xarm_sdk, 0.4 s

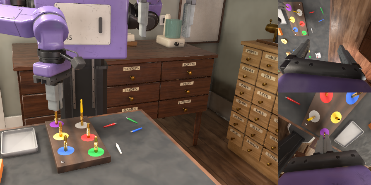R 468 -91 877, 0 0 -100, 84 -54 0, 4. L 563 168 1091, 0 0 -100, 0 100 0, 94. Camera 1166 -35 1179, -91 23 -36, 22 97 5
right.set_servo_cartesian([467.7, -91.1, 876.5, 179.8, -0.1, 57.4])
right.set_gripper_position(39)
left.set_servo_cartesian([562.7, 168.3, 1091.1, 180.0, 0.0, 180.0])
left.set_gripper_position(850)

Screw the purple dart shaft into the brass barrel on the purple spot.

right.set_servo_cartesian([466.9, -90.9, 875.4, 180.1, -0.2, -2.7])
right.set_gripper_position(0)
left.set_servo_cartesian([562.4, 168.4, 1091.2, 180.0, 0.0, 180.0])
